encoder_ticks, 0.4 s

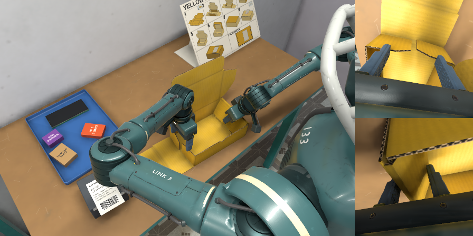R joints 80 35 -114 110 42 -64 93, 457 -128 40, 42 1 -91, -1 100 0, 45. L joints 81 29 -101 94 82 -75 -23, 458 103 83, 0 -1 -100, 100 0 0, 80. Torso joints 479. Base. Camera 3 416 879, 52 -34 -78, -55 -83 -1
2953,2450,753,3302,2531,1319,3103,45,2975,2382,899,3122,2976,1195,1786,80,479,0,0,2048

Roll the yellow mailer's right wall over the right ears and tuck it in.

2914,2458,738,3323,2379,1298,3182,45,2974,2380,899,3122,2976,1194,1788,80,479,0,0,2048
